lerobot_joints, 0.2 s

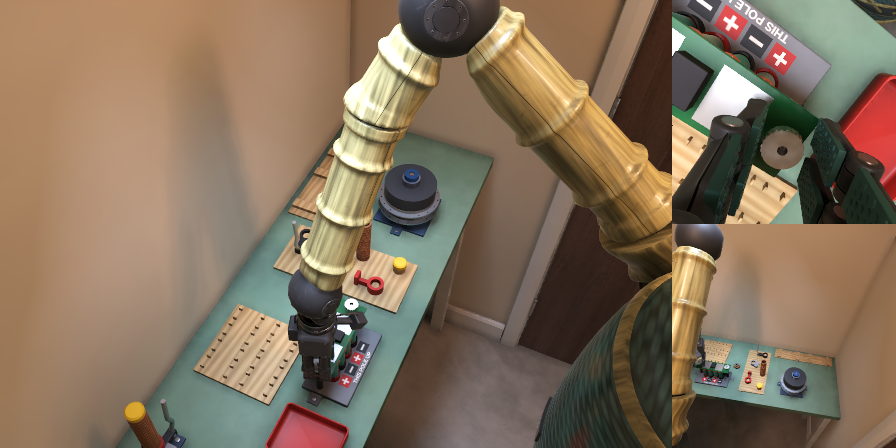R joints 133 0 22 122 -51 -20 45, 579 -44 112, 0 0 -100, -35 94 0, 33. Torso joints 730. Base. Camera 280 463 1195, 30 -58 -76, -89 -45 0
{"j1.pos": 132.7, "j2.pos": -0.3, "j3.pos": 22.1, "j4.pos": 121.8, "j5.pos": -51.1, "j6.pos": -20.3, "j7.pos": 44.6, "grip.pos": 30, "t1.pos": 729.7, "forward.pos": 0.0, "left.pos": 0.0, "turn_left.pos": 0.0}

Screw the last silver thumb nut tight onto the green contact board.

{"j1.pos": 130.9, "j2.pos": 3.6, "j3.pos": 25.0, "j4.pos": 121.7, "j5.pos": -59.8, "j6.pos": -24.3, "j7.pos": 26.3, "grip.pos": 30, "t1.pos": 729.7, "forward.pos": 0.0, "left.pos": 0.0, "turn_left.pos": 0.0}
